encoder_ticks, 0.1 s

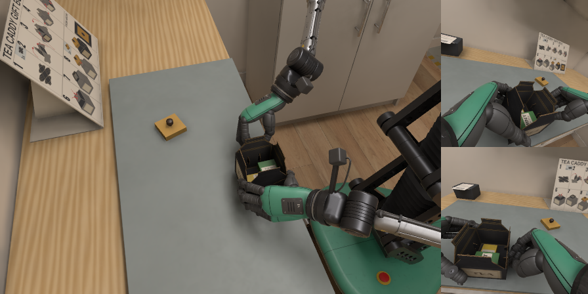R joints 53 45 -79 106 19 -50 104, 508 -57 62, 12 49 -86, 97 -25 0, 0, tips 14 41 123, 21 53 124, 4 56 124, -12 58 122, -27 60 110. L joints 32 41 -53 93 68 -20 45, 517 34 74, -1 -82 -57, -100 1 0, 93, tips 15 9 124, 21 -100 125, 4 -98 125, -12 -98 122, -28 -93 108. Torso joints 313. Base. Camera 712 455 742, -14 -62 -77, -97 25 -2
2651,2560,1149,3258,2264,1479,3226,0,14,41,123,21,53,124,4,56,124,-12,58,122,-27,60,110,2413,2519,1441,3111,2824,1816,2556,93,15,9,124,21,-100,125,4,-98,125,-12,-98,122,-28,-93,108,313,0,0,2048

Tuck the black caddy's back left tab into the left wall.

2659,2549,1141,3258,2247,1452,3261,7,15,35,125,21,58,125,4,58,125,-12,58,122,-27,61,110,2412,2516,1440,3109,2822,1813,2558,78,13,-7,127,20,-90,127,4,-89,125,-12,-96,122,-28,-93,108,312,0,0,2048
